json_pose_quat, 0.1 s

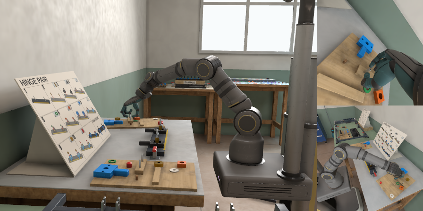R 567 -228 30, 0 0 -100, 100 1 0, 9, tips 14 23 91, 15 54 92, 5 36 62. Base. Camera 336 1143 327, 7 -98 -17, -100 -7 2
{"arm": {"position": [0.567, -0.228, 0.030], "rotation": [0.001, -0.705, -0.709, -0.002], "gripper": 0.009, "thumb": [0.014, 0.023, 0.091], "index": [0.015, 0.054, 0.092], "middle": [0.005, 0.036, 0.062]}, "base": [0.000, 0.000, 0.000]}

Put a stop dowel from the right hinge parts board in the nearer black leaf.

{"arm": {"position": [0.567, -0.228, 0.029], "gripper": 0.006, "thumb": [0.014, 0.025, 0.091], "index": [0.015, 0.049, 0.092], "middle": [0.005, 0.037, 0.062]}}
